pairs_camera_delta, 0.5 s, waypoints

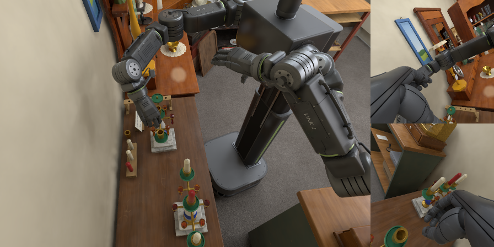R -110 -7 739, 2 52 86, 58 69 -43, 6, tips 13 30 104, 20 48 105, 5 49 105, -8 34 55, -18 33 50. L 133 -160 592, -16 14 98, 72 70 2, 81, tips 13 10 103, 18 -89 104, 3 -90 105, -11 -90 102, -24 -88 86. Base. Camera 951, 0 -58 -81

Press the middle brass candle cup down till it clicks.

R: position x=+3 y=-61 z=+94 rotation rx=-2.0 ry=-8.7 rz=-13.9 grip=-1 thumb thumb_x=+0 thumb_y=+0 thumb_z=+0 index index_x=+0 index_y=+0 index_z=+0 middle middle_x=+0 middle_y=+1 middle_z=+0 ring ring_x=+0 ring_y=+0 ring_z=+0 little little_x=+0 little_y=+0 little_z=+0 | L: position x=-1 y=-1 z=+0 rotation rx=-0.1 ry=+0.0 rz=+0.0 | base forward=+0 left=+0 turn_left=+0.0
